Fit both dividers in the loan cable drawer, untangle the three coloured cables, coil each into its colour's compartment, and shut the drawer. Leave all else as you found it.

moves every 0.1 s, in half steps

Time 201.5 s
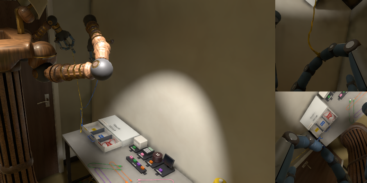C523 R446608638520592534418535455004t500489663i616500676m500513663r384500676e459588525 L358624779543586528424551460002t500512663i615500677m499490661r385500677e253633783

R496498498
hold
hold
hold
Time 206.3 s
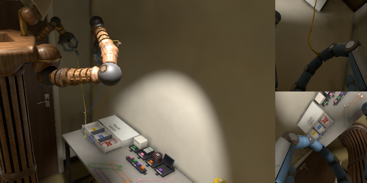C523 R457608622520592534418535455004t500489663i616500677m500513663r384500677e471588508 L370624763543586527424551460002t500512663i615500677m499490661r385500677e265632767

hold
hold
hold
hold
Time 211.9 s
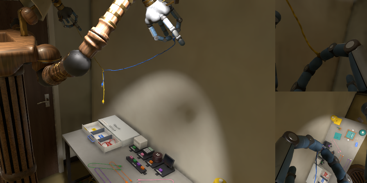C523 R541544520562578509423563487004t500489663i615500677m500513663r384500677e439570484 L370572770541578547433561457002t500512663i615500677m499490661r385500677e256576756

hold
hold
hold
hold
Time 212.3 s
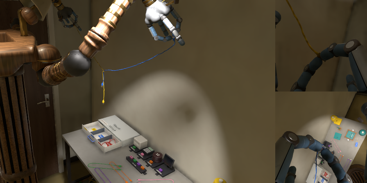C523 R541544521562578509423563487004t500489663i615500677m500513663r384500677e439570484 L369572770541578547433561457002t500512663i615500677m499490661r385500677e256576756

hold
hold
hold
hold
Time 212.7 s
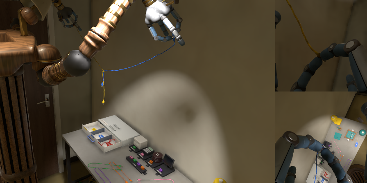C523 R541544521562578509423563487004t500489663i615500677m500513663r384500677e439570484 L370572770541578547433561457002t500512663i615500677m499490661r385500677e256576756

hold
hold
hold
hold
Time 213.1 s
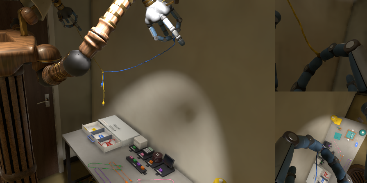C523 R541544521562578509423563487004t500489663i615500677m500513663r384500677e439570484 L369572770541578547433561457002t500512663i615500677m499490661r385500677e256576756

hold
R503500490
R509502480502504499500 L494498502
R515504470503506500500 L492498503
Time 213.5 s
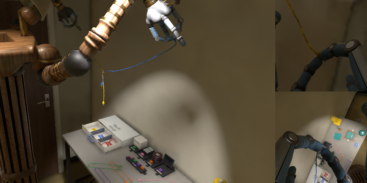C523 R543544519563577509423563489004t500489663i615500677m500513663r384500677e440570484 L369572770541578547433561457002t500512663i615500677m499490661r385500677e256576756

R521504463503508500500 L492500503
R524506460503508500500 L492500503
R524508460504510499500 L494500505
R523506461503510498500e504500502 L492498506
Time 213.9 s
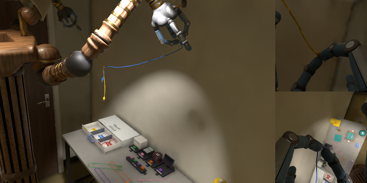C523 R549546510562578508422563495004t500489663i615500677m500513663r384500677e441571485 L369572771542578547433561457002t500512663i615500677m499490661r385500677e256577756

R523506461502510499500e504496505 L491498505
R522504460503510500500e506496508 L491500505
R523504461504508499500e509498508 L491500505
R524506463503508498500 L491500505
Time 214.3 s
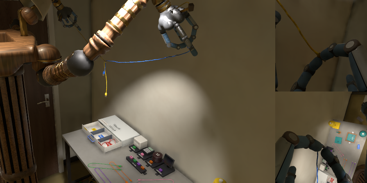C523 R555548501563578506422563502004t500489663i615500677m500513663r384500677e442570486 L368572772542578547433561457002t500512663i615500677m499490661r385500677e255577756

R523506461502510499500 L494500505503500500500
R523506461502510499500 L494498505
R523506461502510499500 L492498503
R521506463503508500500 L491500505
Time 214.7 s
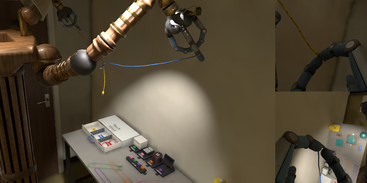C523 R562550492563578503422562509004t500489663i615500677m500513663r384500677e445570489 L367572773541578548433561458002t500512663i615500677m499490661r385500677e254578756

R518502471502508499500 L491500505
R513500477502506499500
R506500482502504499500 L492500503500498500500
R501498492t500510491m501486490
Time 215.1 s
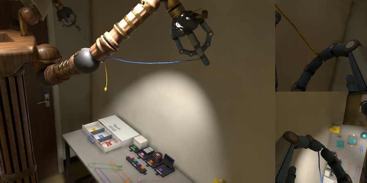C523 R566551487563578502423562514004t500489663i615500677m500513663r384500677e448569491 L367572774541578548433561458002t500512663i615500677m499490661r385500677e254578755

R496498498499502498500
hold
hold
R496496501
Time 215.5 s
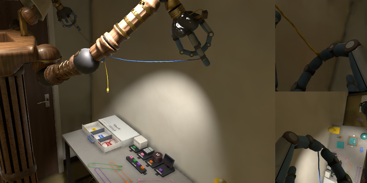C523 R566551486563578501423562514004t500489663i615500677m500513663r384500677e448569491 L366572774541578548433561458002t500512663i615500677m499490661r385500677e254578755

hold
hold
hold
hold
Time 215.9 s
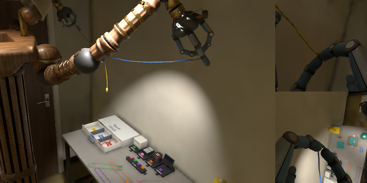C523 R567551486563578501423562514004t500489663i615500677m500513663r384500677e448569491 L367572774541578548433561458002t500512663i615500677m499490661r385500677e254578755

hold
hold
hold
hold
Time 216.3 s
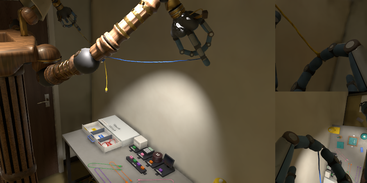C523 R566551486563578501423562514004t500489663i615500677m500513663r384500677e448569491 L367572774541578548433561458002t500512663i615500677m499490661r385500677e254578755

hold
hold
hold
hold
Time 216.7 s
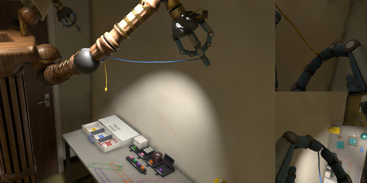C523 R567551486563578501423562514004t500489663i615500677m500513663r384500677e448569491 L367572774541578548433561458002t500512663i615500677m499490661r385500677e254578755

hold
hold
hold
hold
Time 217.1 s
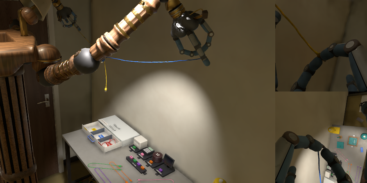C523 R567551486563578501423562514004t500489663i615500677m500513663r384500677e448569491 L367572774541578548433561458002t500512663i615500677m499490661r385500677e254578755

hold
hold
hold
hold
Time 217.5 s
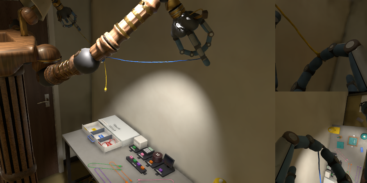C523 R567551486563578501423562514004t500489663i615500677m500513663r384500677e448569491 L367572774541578548433561458002t500512663i615500677m499490661r385500677e254578755

L503500510500502500500
L510500523
L519502536
L526502546501502502500e526498513
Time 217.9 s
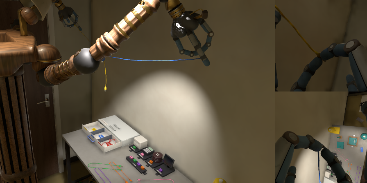C523 R566551486563578501423562514004t500489663i615500677m500513663r384500677e448569491 L370572778541578548433561458002t500512663i615500677m499490661r385500677e257578757

L530502550e528498513
L531502552503502500500e530500515
L531502552503504500500t500491493m501512491e531502516
L528502552e532502515
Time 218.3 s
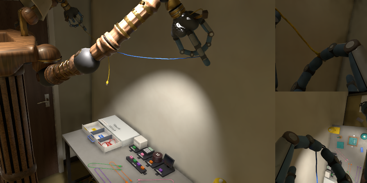C523 R567551486563578501423562514004t500489663i615500677m501513663r384500677e448569491 L378573790541578547430560461002t500512663i615500677m499490661r385500677e263578760

L530502550502502499500e535504515
L531500552503502500500e535502515
L532502553503502500500e537500514
L531504555503502500500e537502514
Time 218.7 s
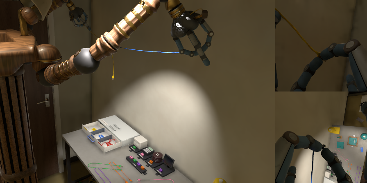C523 R566551486563578501423562514004t500490663i615500677m501513664r384500677e448569491 L386574802541578547429560462002t500512663i616500677m500490661r385500677e271578764

L531502552503504500500e537504514
L530502550e537500511
L525502544
Rt500508494m500484487 L519500536503502500500
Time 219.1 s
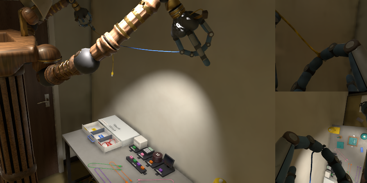C523 R567551486563578501423562514003t500492661i615500677m501514665r384500677e447569491 L393575813542578546428559464002t500512663i615500677m500490661r385500677e279578766

L512500528
L508500519
Rt500503500m499486489 L502500509
L497500502502500499500
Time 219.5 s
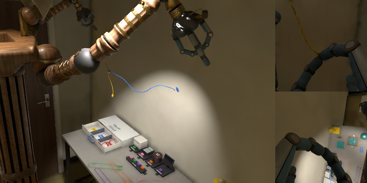C523 R567551486563578501423562514000t500496657i615500677m501511663r384500677e447569491 L396575818542578546427559465002t500512663i615500677m500490661r385500677e282579767

hold
hold
Rt500503499m500485488
hold
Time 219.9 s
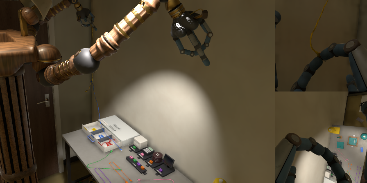C523 R566551486563578501423562514000t500496658i615500677m500511664r384500677e447569491 L396575818542578547428560466002t500512663i615500677m500490661r385500677e282579767

Rt500502500i495500502m500488490r504500501
Rt500498503i491500503m499494495r507500503
Rt500497504i501500500m499496497r500500499
Rt500497503i510500495r491500496
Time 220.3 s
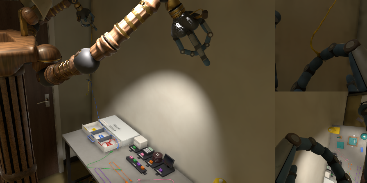C523 R567551486563578501423562514000t500495659i610500679m500511664r389500679e447569491 L396575818542578547428560466002t500512663i615500677m500490661r385500677e282579767

Ri516500493m500497497r485500493
Ri514500493m500497497r486500493
Ri510500495m500497497r490500495
Rt500500501i506500496r494500496
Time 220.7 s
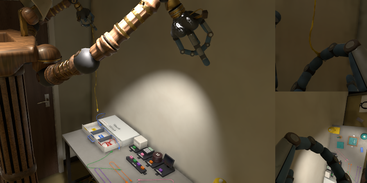C523 R566551486563578501423562514000t500493661i627500671m500510663r373500671e447569491 L396575818542578547428560466002t500512663i615500677m500490661r385500677e282579767

hold
Ri502500498m500497498r498500499
Ri502500499
hold
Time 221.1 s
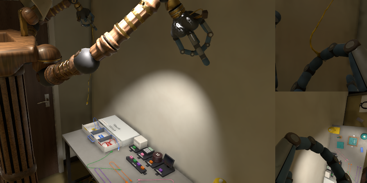C523 R567551486563578501423562514000t500493661i631500669m500510663r368500669e447569491 L396575818542578547428560466002t500512663i615500677m500490661r385500677e282579767

hold
Rr500500499
Rr499500499
Rr500500499
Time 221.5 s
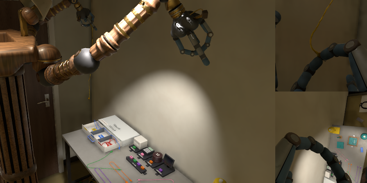C523 R567551486563578501423562514000t500493661i632500669m500510663r369500669e447569491 L396575818542578547428560466002t500512663i615500677m500490661r385500677e282579767

hold
hold
hold
hold
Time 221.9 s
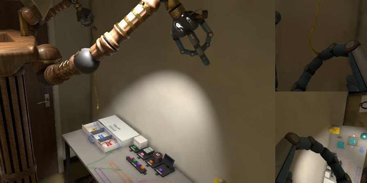C523 R567551486563578501423562514000t500493661i632500669m500510663r369500668e447569491 L396575818542578547428560466002t500512663i615500677m500490661r385500677e282579767

hold
hold
hold
hold
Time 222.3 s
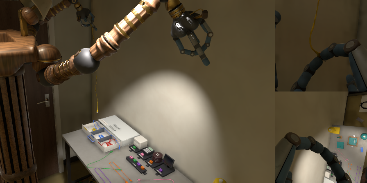C523 R567551486563578501423562514000t500493661i632500669m500510663r369500668e447569491 L396575818542578547428560466002t500512663i615500677m500490661r385500677e282579767

hold
hold
hold
hold
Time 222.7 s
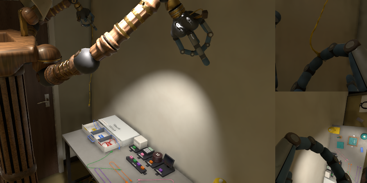C523 R567551486563578501423562514000t500493661i632500669m500510663r369500668e447569491 L396575818542578547428560466002t500512663i615500677m500490661r385500677e282579767

hold
hold
hold
hold
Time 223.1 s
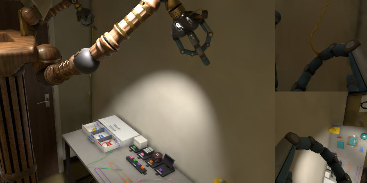C523 R567551486563578501423562514000t500493661i632500669m500510663r369500668e447569491 L396575818542578547428560466002t500512663i615500677m500490661r385500677e282579767

hold
hold
hold
hold
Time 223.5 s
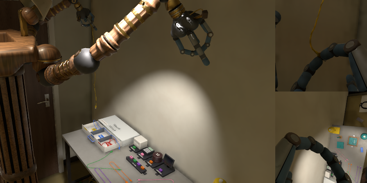C523 R567551486563578501423562514000t500493661i632500669m500510663r369500668e447569491 L396575818542578547428560466002t500512663i615500677m500490661r385500677e282579767

hold
hold
hold
hold
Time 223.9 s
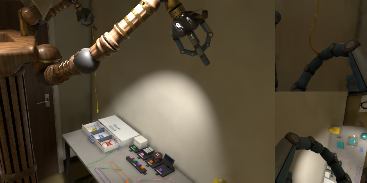C523 R567551486563578501423562514000t500493661i632500669m500510663r369500668e447569491 L396575818542578547428560466002t500512663i615500677m500490661r385500677e282579767

hold
hold
hold
hold
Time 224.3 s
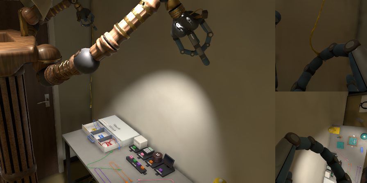C523 R567551486563578501423562514000t500493661i632500669m500510663r369500668e447569491 L396575818542578547428560466002t500512663i615500677m500490661r385500677e282579767

hold
hold
hold
hold
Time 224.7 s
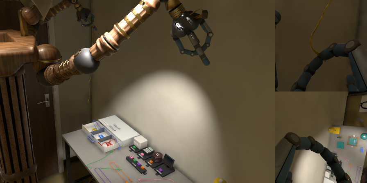C523 R567551486563578501423562514000t500493661i632500669m500510663r369500668e447569491 L396575818542578547428560466002t500512663i615500677m500490661r385500677e282579767

hold
hold
hold
hold
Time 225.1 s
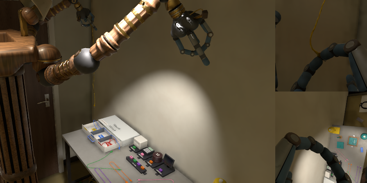C523 R567551486563578501423562514000t500493661i632500669m500510663r369500668e447569491 L396575818542578547428560466002t500512663i615500677m500490661r385500677e282579767

hold
hold
hold
hold
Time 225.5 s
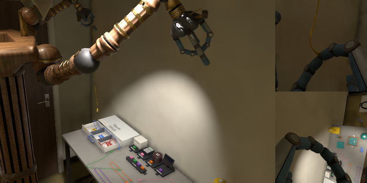C523 R567551486563578501423562514000t500493661i632500669m500510663r369500668e447569491 L396575818542578547428560466002t500512663i615500677m500490661r385500677e282579767

hold
hold
hold
hold
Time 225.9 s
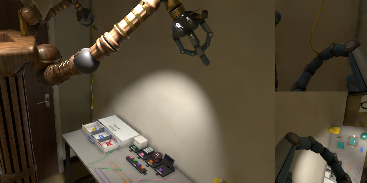C523 R567551486563578501423562514000t500493661i632500669m500510663r369500668e447569491 L396575818542578547428560466002t500512663i615500677m500490661r385500677e282579767

hold
hold
hold
hold
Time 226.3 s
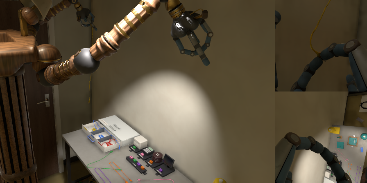C523 R567551486563578501423562514000t500493661i632500669m500510663r369500668e447569491 L396575818542578547428560466002t500512663i615500677m500490661r385500677e282579767

hold
hold
hold
hold
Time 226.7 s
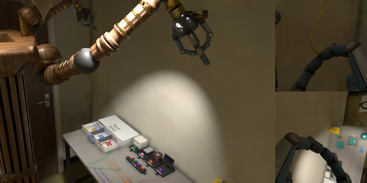C523 R567551486563578501423562514000t500493661i632500669m500510663r369500668e447569491 L396575818542578547428560466002t500512663i615500677m500490661r385500677e282579767

hold
hold
hold
hold
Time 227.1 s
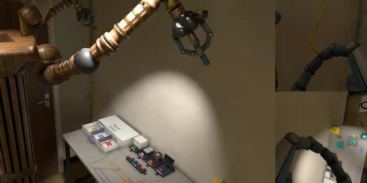C523 R567551486563578501423562514000t500493661i632500669m500510663r369500668e447569491 L396575818542578547428560466002t500512663i615500677m500490661r385500677e282579767

hold
hold
hold
hold
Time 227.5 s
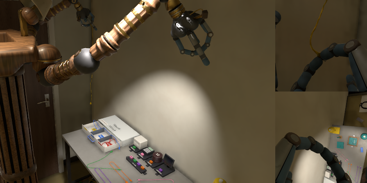C523 R567551486563578501423562514000t500493661i632500669m500510663r369500668e447569491 L396575818542578547428560466002t500512663i615500677m500490661r385500677e282579767

hold
hold
hold
hold
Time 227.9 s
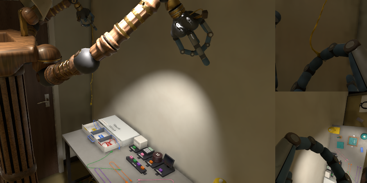C523 R567551486563578501423562514000t500493661i632500669m500510663r369500668e447569491 L396575818542578547428560466002t500512663i615500677m500490661r385500677e282579767

hold
hold
hold
hold
